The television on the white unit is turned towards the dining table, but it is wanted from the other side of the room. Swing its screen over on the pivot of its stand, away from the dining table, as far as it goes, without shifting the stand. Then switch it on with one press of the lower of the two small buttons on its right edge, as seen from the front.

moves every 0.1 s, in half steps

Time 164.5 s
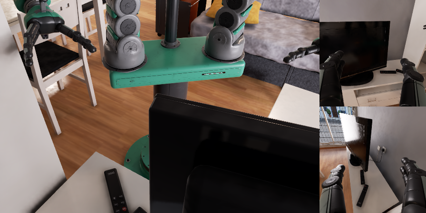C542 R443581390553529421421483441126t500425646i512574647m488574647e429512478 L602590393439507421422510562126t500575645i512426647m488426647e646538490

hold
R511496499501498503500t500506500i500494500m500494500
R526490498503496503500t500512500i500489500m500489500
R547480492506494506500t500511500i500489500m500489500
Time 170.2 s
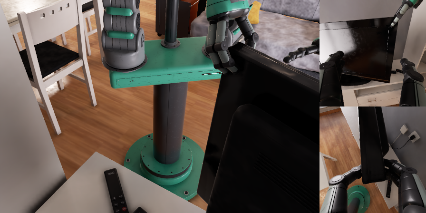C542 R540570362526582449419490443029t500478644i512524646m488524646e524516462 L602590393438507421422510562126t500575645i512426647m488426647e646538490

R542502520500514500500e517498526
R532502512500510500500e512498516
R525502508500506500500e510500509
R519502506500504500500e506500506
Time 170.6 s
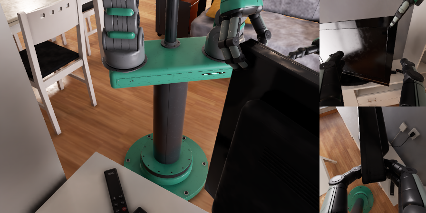C542 R547570366522582447414490450029t500478644i512524646m488524646e526516466 L602590393439507421422510562126t500575645i512426647m488426647e646538490

R516500503500504500500e503498503
hold
hold
Rm500490497
Re496494499
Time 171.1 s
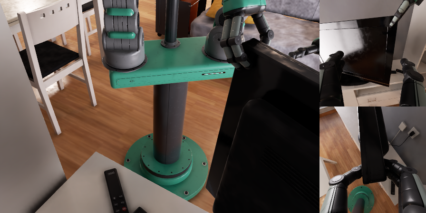C542 R547570367521582447413490451029t500478644i512525646m488525646e527516467 L602590393439507421422510562126t500575645i512426647m488426647e646538490

Re488484498
Re484478497
Re482478496
Re484480497
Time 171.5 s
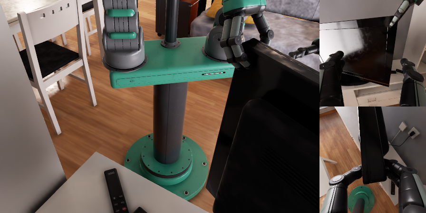C542 R547570367521582447414490451029t500478644i512525646m488525646e524512466 L602590393439507421422510562126t500575645i512426647m488426647e646538490

Rt500506499i500492499m500491498e483480494
R502500501t500503499i500496499m500496499
R499500502t500499500i500499500m500499500e485486500
R497500501i500501500m500501500
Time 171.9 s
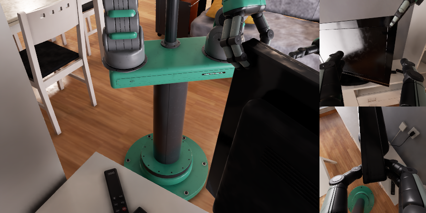C542 R547570367521582447414490451031t500478644i512526646m488526646e520508466 L602590393439507421422510562126t500575645i512426647m488426647e646538490

R497500503t500498500i500501500m500501500
R492500512t500498500i500502500m500502500
R484500522t500496500i500504500m500504500
R475504538t500489501i500510500m500510500
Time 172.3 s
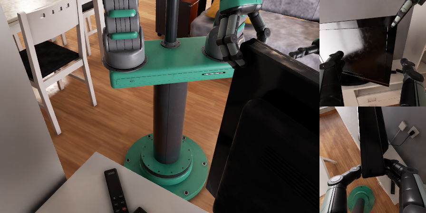C542 R546570369521582447414490451036t500475644i512528646m488528646e519507468 L602590393439507421422510562126t500575645i512426647m488426647e646538490

R466510552t500484501i500513500m500513500
R459532562502492501500
R457558568504480499500t500492500
R465586558506472500500
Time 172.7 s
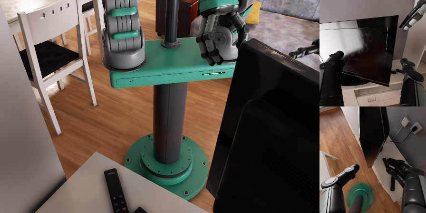C542 R538576381526582449417492445063t500460645i512540646m488540646e510506478 L602590393438507422422510562126t500575645i512426647m488426647e646538490

R475604545506470502500
R486614529506468502500
R494618517506468502500
R499620508506468502500
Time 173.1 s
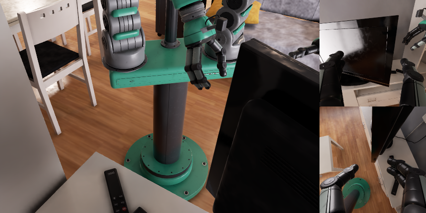C542 R535599388537583459432494427066t500458645i512541646m488541646e494505467 L602590393439507421422510562126t500575645i512426647m488426647e646538490

R503622505504468501500
R504620499504468499500
R506618496504468499500
R504620493504468499500
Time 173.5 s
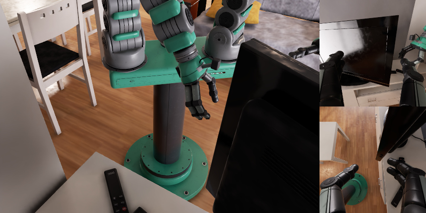C542 R536624388545585472451497413066t500458645i512541646m488541646e481515439 L602590393439507421422510562126t500575645i512426647m488426647e646538491

R506620494504468499500
R505610491503476499500
R504600493503486499500
R503582497500496500500
